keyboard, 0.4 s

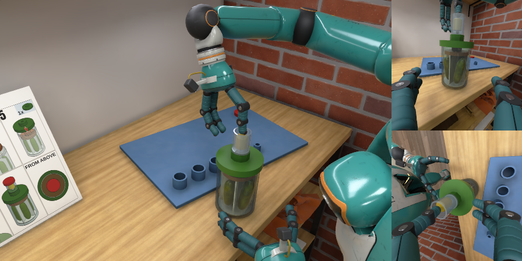R 83 399 660, 28 91 -32, -60 42 67, 59, tips 0 -39 145, 12 37 146, -12 38 146. L 139 528 519, -22 3 98, 98 -1 22, 126, tips 0 75 145, 12 -74 147, -12 -74 146. Base. Camera 609, 1 53 85, 100 -2 0

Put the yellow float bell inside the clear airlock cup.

R> a1 f7 s1
